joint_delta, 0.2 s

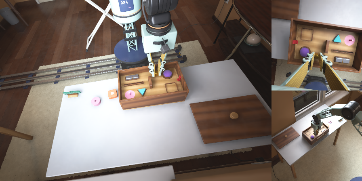R joints -5 56 84 0 40 7, 925 84 844, -1 0 -100, -2 -100 0, 20. Torso joints 160. Camera 1353 -27 1363, -54 -2 -84, 13 99 -10

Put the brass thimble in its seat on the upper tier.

R500504501500493500492
